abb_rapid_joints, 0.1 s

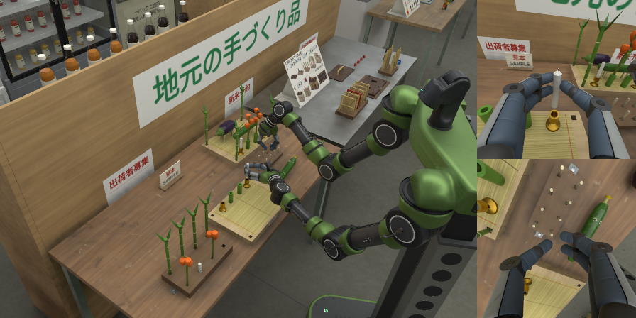R joints 38 27 93 22 -94 137, 539 -554 131, -9 -9 -99, -98 -16 11, 12, tips 0 -15 145, 12 14 146, -12 14 146. L joints -47 28 61 77 -23 16, 611 -360 150, 86 -50 -13, -50 -86 0, 7, tips 0 13 145, 12 -12 147, -12 -12 147. Torso joints 593. Base. Camera 466 1050 1372, 10 -76 -64, -99 -16 3
T_ROB_R: MoveAbsJ [38.4,27.5,93.3,22.2,-93.7,137.4], vmax, fine, tool0;
T_ROB_R: g_MoveTo 11.8;
T_ROB_R: Set_thumb [0.0,-15.0,145.2];
T_ROB_R: Set_index [11.5,13.9,146.4];
T_ROB_R: Set_middle [-11.5,13.9,146.4];
T_ROB_L: MoveAbsJ [-47.4,28.0,61.5,77.3,-23.5,16.3], vmax, fine, tool0;
T_ROB_L: g_MoveTo 7.4;
T_ROB_L: Set_thumb [0.0,12.7,145.3];
T_ROB_L: Set_index [11.5,-11.7,146.8];
T_ROB_L: Set_middle [-11.5,-11.9,146.8];
Set_torso [593.3];
Set_base [0.0,0.0,0.0];

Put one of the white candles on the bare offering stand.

T_ROB_R: g_MoveTo 12.0;
T_ROB_R: Set_thumb [0.0,-15.3,145.3];
T_ROB_R: Set_index [11.5,15.0,146.6];
T_ROB_R: Set_middle [-11.5,15.0,146.6];
T_ROB_L: MoveAbsJ [-47.6,28.4,60.7,77.7,-23.4,15.8], vmax, fine, tool0;
T_ROB_L: g_MoveTo 0.0;
T_ROB_L: Set_thumb [0.0,6.4,143.1];
T_ROB_L: Set_index [11.5,-6.6,144.9];
T_ROB_L: Set_middle [-11.5,-6.8,144.9];
Set_base [0.0,0.1,0.0];
